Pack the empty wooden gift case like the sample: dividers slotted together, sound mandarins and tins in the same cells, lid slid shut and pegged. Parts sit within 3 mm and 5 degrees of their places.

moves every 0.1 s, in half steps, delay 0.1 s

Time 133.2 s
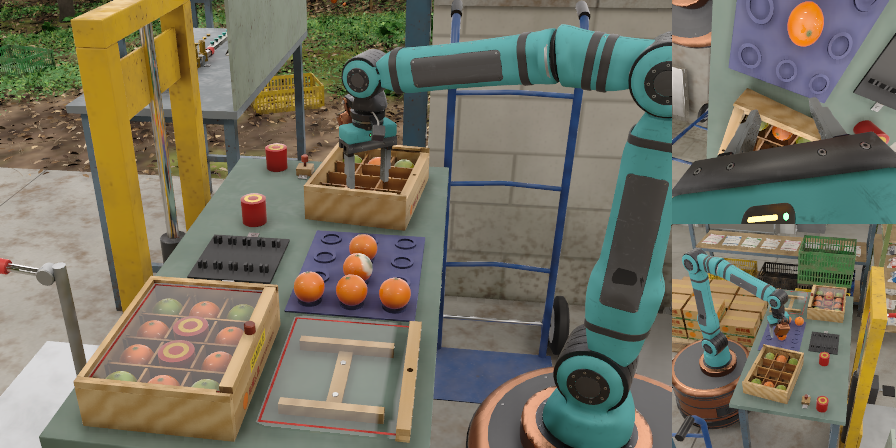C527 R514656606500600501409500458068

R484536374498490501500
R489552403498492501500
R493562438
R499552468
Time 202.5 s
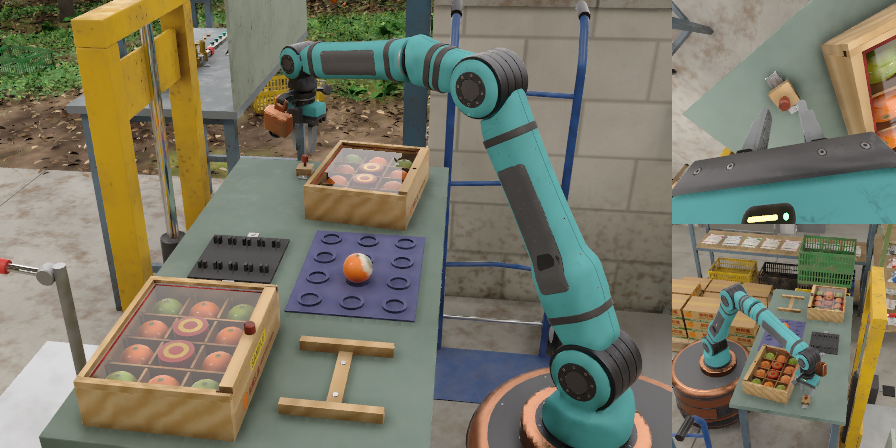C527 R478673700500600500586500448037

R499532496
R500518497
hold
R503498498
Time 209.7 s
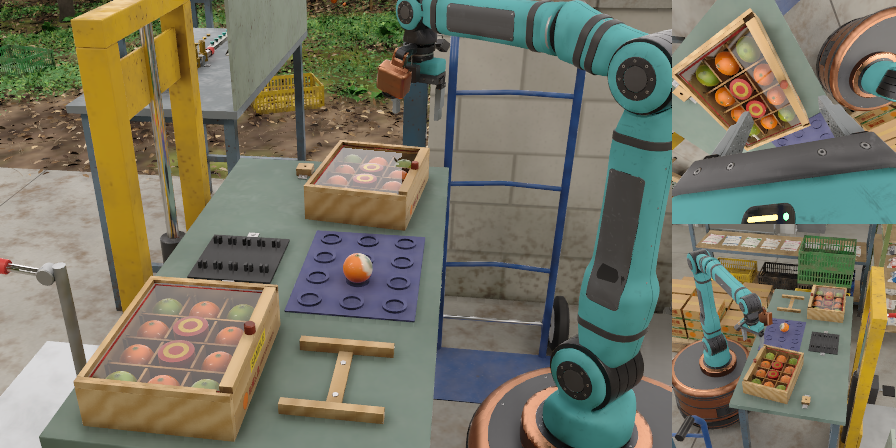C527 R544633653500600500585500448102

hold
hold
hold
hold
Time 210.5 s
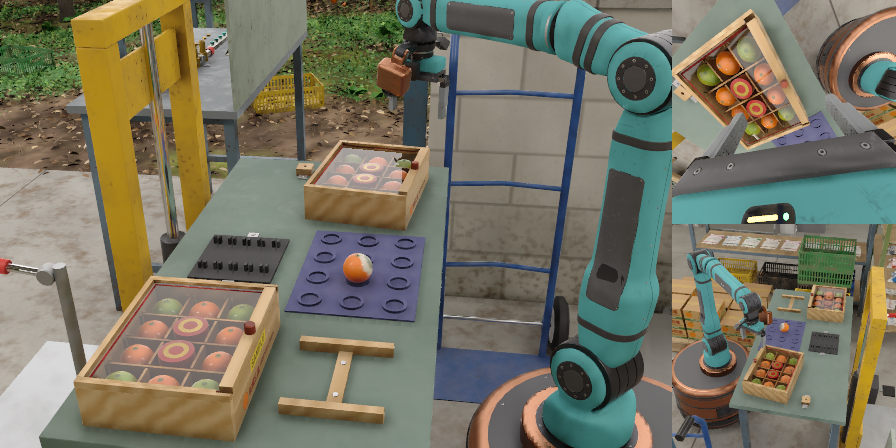C527 R544633653500600500585500448110

done
